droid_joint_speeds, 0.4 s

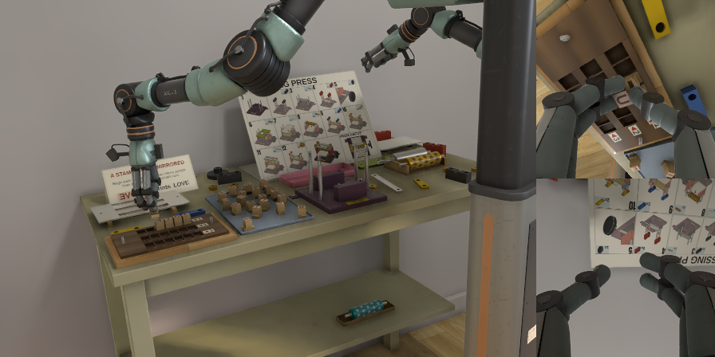R joints -25 2 140 0 -61 -87, 455 -241 298, 82 -1 -58, 2 100 1, 29, tips 0 -24 146, 12 22 147, -12 22 147. L joints 17 35 61 31 -85 116, 452 532 82, -7 3 -100, 67 -74 -7, 6, tips 0 12 144, 12 -8 144, -12 -15 147. Torso joints 930. Base. Camera -606 1045 479, 74 -60 -30, -64 -76 -7

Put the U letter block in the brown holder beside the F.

[0.00, -0.01, 0.00, 0.00, 0.00, -0.01, 0.77, 0.000, 0.000, 0.000, 0.000, 0.000, 0.000, 0.000, 0.000, 0.000, 0.18, -0.03, -0.31, -0.06, 0.10, 0.04, 1.00, 0.000, 0.000, 0.000, 0.000, 0.000, 0.000, 0.000, 0.000, 0.000, 0.000, 0.000, 0.000, 0.000]
